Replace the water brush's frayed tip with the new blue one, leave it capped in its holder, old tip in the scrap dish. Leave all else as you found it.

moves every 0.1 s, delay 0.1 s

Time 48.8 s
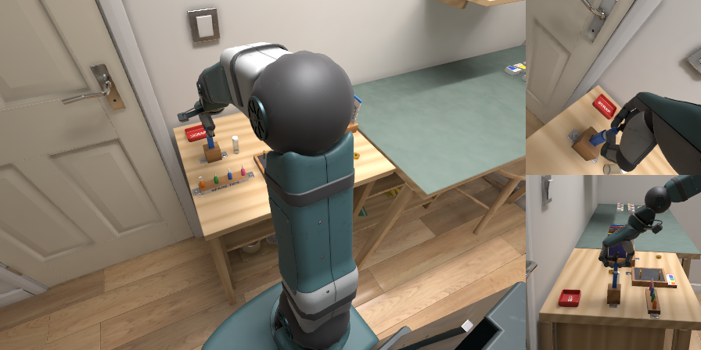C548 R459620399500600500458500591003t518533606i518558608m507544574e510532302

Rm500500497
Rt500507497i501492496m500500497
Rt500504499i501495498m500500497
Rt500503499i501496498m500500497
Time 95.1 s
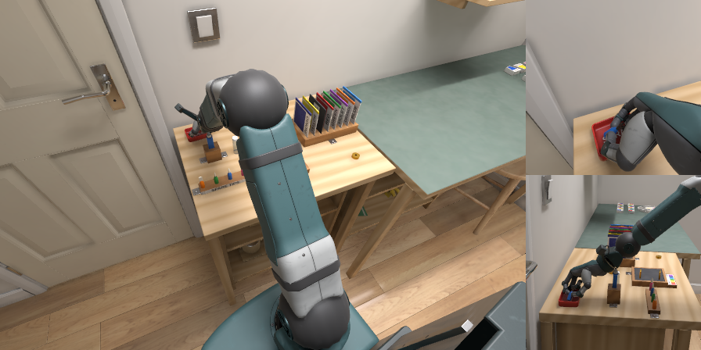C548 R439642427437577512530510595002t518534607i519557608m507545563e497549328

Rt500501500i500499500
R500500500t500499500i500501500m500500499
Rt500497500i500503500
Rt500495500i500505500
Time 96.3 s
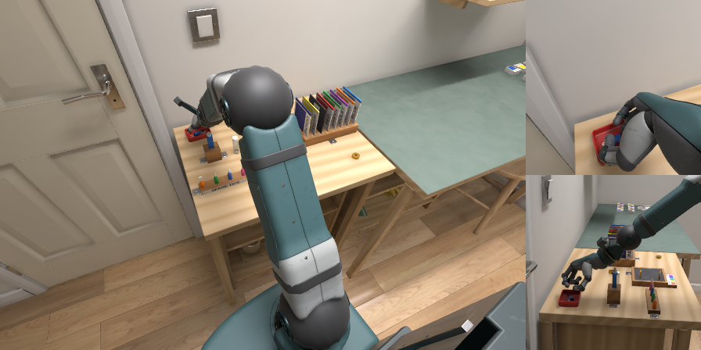C548 R440636427437577513531510595011t518529606i518565608m506544573e498546326

R515457485501496495500
R518464478502494492500
R519475471502491489500
R520483467502489487500
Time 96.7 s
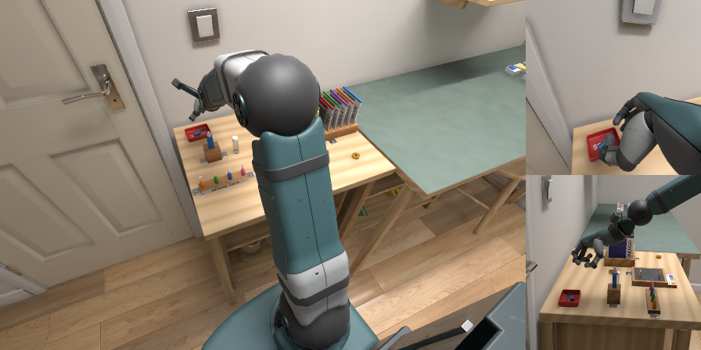C548 R446619421442581511527506596011t518529606i518565607m506544574e504538314

R520492465502487486500
R520497464501487486500
R519501464501487486500
R519502464501486486500
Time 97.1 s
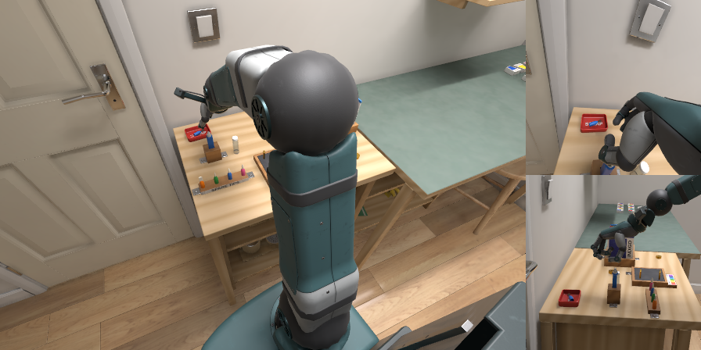C548 R455615406457590505510499599011t518529606i518565607m506544574e510532302

R519502465502486487500
R519502465501486487500
R519502464501486487500
R519502464501486487500
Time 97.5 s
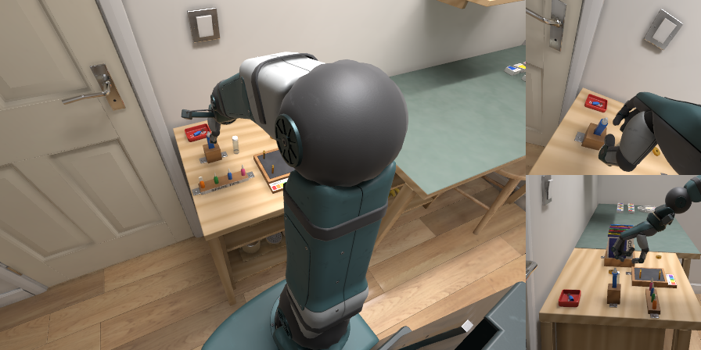C548 R464616391474597501490496599011t518529606i518565607m506544574e516528290

R518504464501486488500
R518507465501486488500
R516516470500487489500
R513524477500490492500
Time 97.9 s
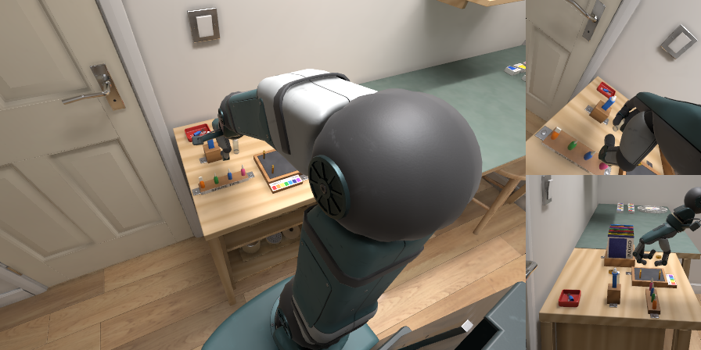C548 R474619375494600500467498594011t518529606i518565607m506544574e521527277

R507526486500494495500
R503522494
R501513498
hold
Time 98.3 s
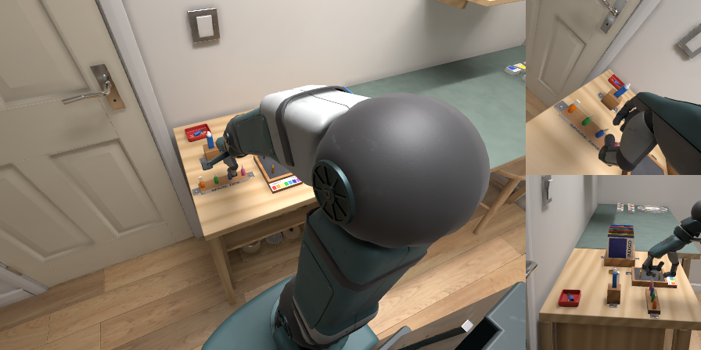C548 R477628369500600500460500592011t518529606i518565607m506544574e521527277

hold
hold
hold
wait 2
R497507508
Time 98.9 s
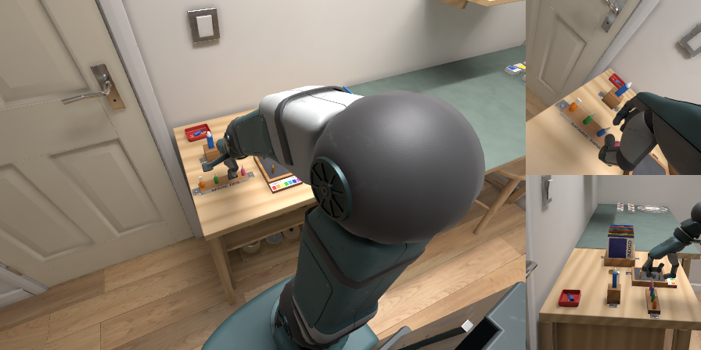C548 R477629369500600500460500592011t518529606i518565607m506544574e521527277

R496515514
R497524513
R499526506
R500523501
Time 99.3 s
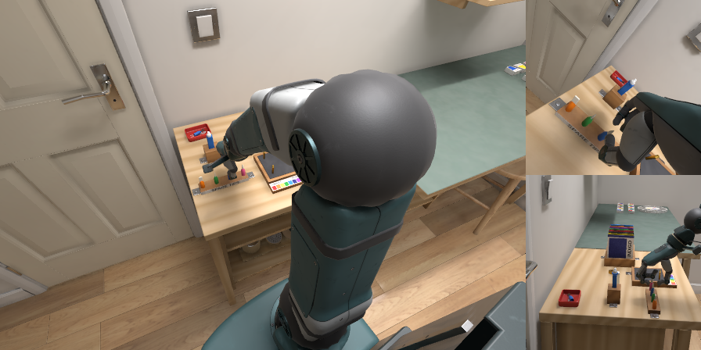C548 R476636373500600500460500592011t518529606i518565607m506544574e518527284

R500518500500500500500
R500510500
R500504500
hold
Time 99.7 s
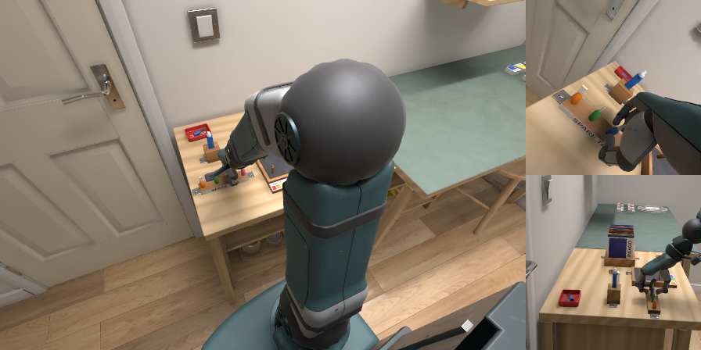C548 R476642374500600500460500592011t518529606i518565607m506544574e516528290

hold
hold
Rt500505500i500495500
hold
hold
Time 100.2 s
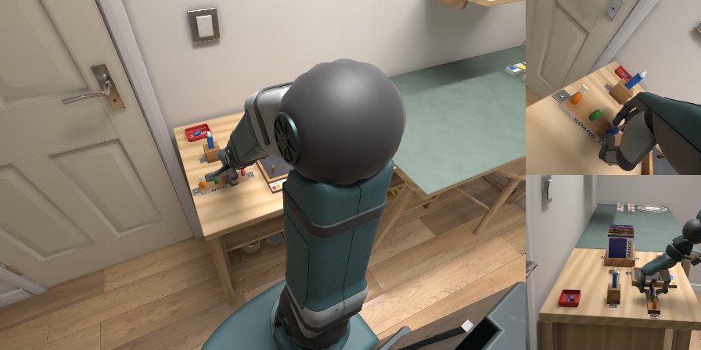C548 R476642374500600500460500592009t518530606i518565607m506544574e515528290

Ri501495500
Rt500501500i501495500
Rt500502500i501495500
Rt500499499i500500499
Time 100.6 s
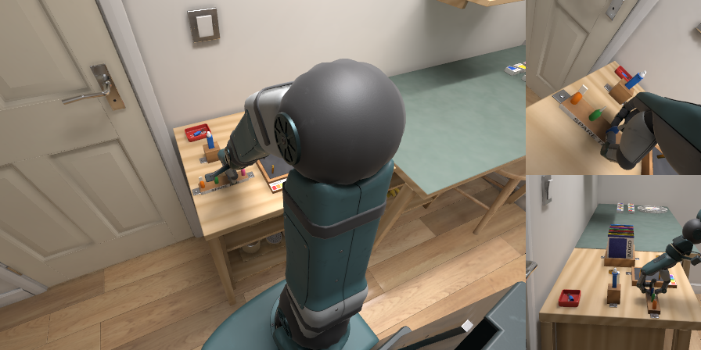C548 R476642374500600500460500592003t518534607i519559608m506544574e515528290

Rt500501498i500498498m500500499
Rt501504497i501496497m500500497
hold
R500498500t501505498i501495498m500500497
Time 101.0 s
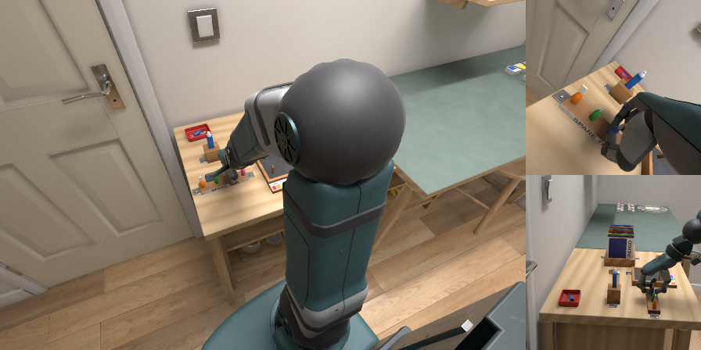C548 R476642374500600500460500592002t518534605i519558607m506544572e516528290

R500488500m500500497
R498477502t500503499i500496499m500500497
R494471510t500501500i500498499m500500497
R489470518500499500500m500500497
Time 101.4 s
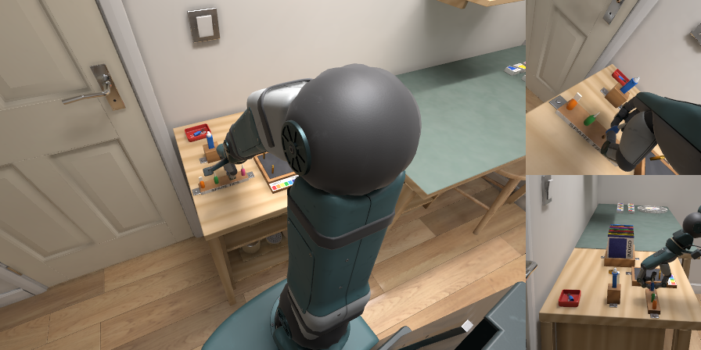C548 R475637374500600500460500592001t518534606i519558608m506544569e517528287

R484469526
R481468529500499500500
R479468531500499500500
R480470530500499500500t500502499i500497499
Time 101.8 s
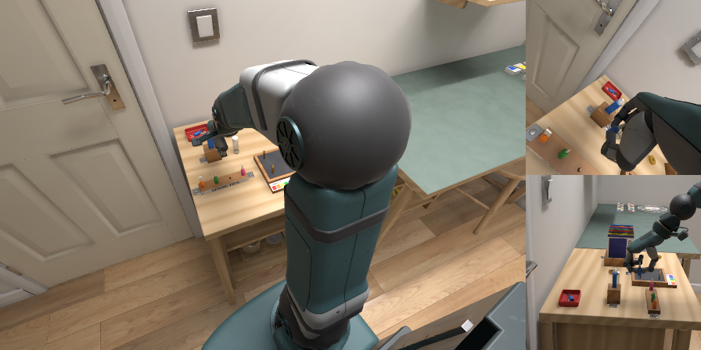C548 R468623385500600500459500591002t518534606i519558608m506544566e516528289

R482473527500499500500
R485477523501499500500i500496499
R488483518t500503499
R491490514i501496498
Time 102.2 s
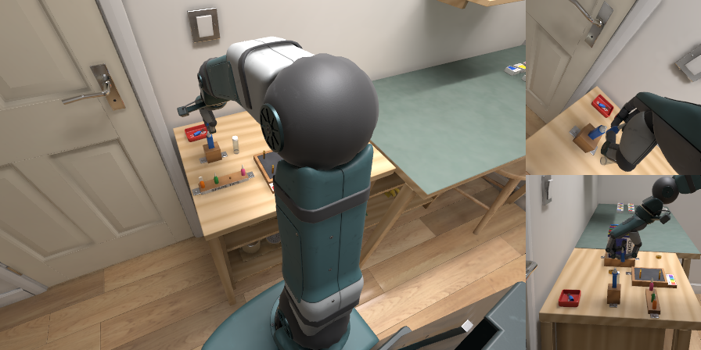C548 R461612396500600500458500591002t518534606i518558608m506544566e513530296

R494501509m500501499
R497510505500500500500
R499509501
hold
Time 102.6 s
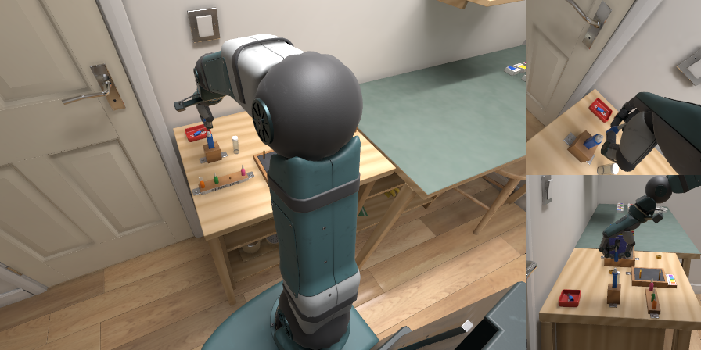C548 R459612399500600500457500590002t518534606i519557608m506545565e511531299

hold
R500500500
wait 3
R500502500
R500504501
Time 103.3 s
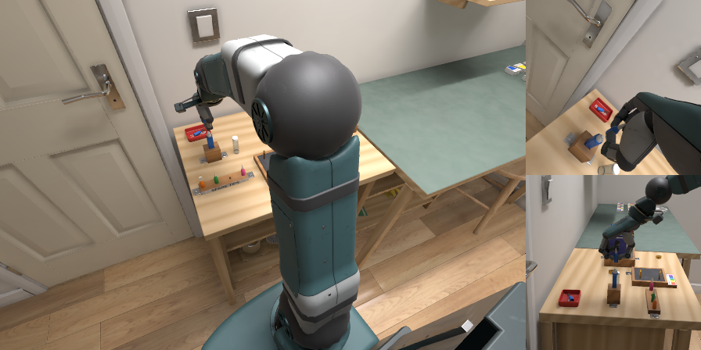C548 R459613399500600500457500590002t518534606i519557608m506545565e510531300

R500505502
R500505502
R500506501
R500506500
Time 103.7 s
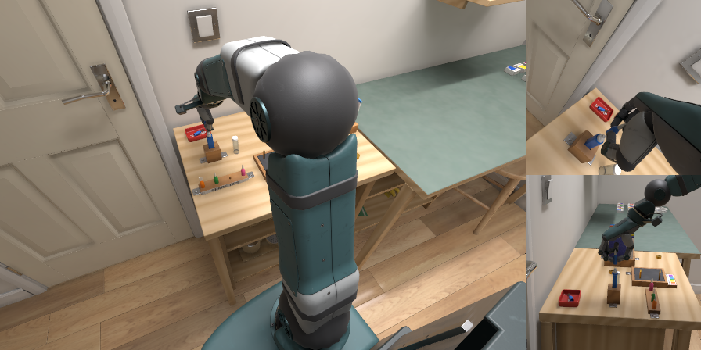C548 R459615400500600500457500590002t518534606i519557608m506545565e510531301

R500506500
R500505500
R500504500
R500503500
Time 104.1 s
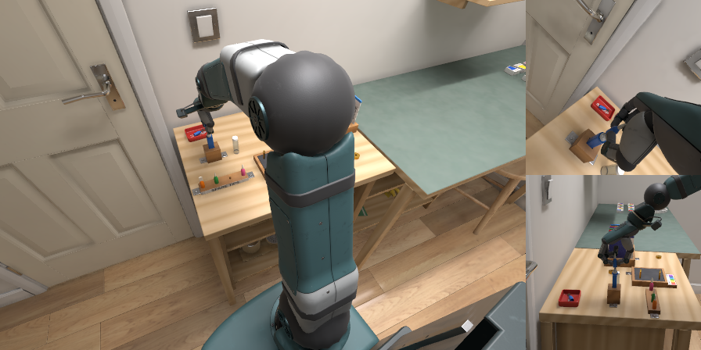C548 R459618400500600500457500590002t518534606i519557608m506545565e510532302

hold
R500502500
hold
R500502500
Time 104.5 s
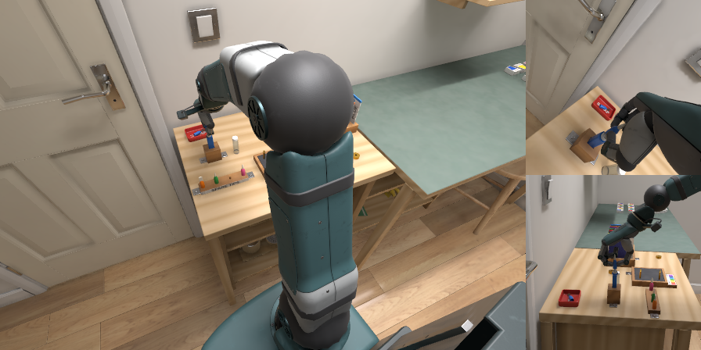C548 R459618400500600500457500590002t518534606i519557608m506545565e509532302

R500502500
R500502500
R500502500
hold
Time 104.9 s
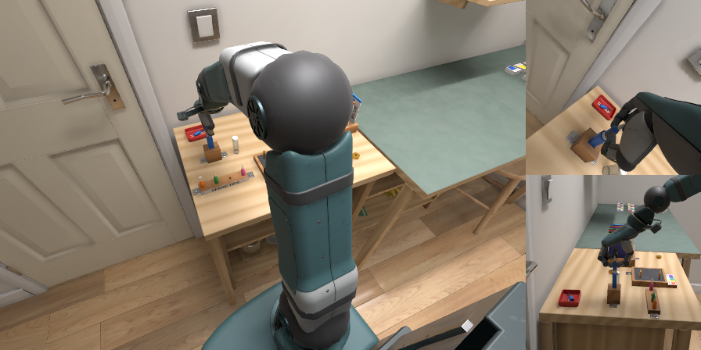C548 R459619400500600500457500590002t518534606i519557608m506545565e509532302

R501501500
hold
R500501500
Rt500504499i500495498m500500499
Rt500503499i500497498
Rt500501500i500499500m501500500
Rt500499500i500501500m500500501
Rt500496500i500503500
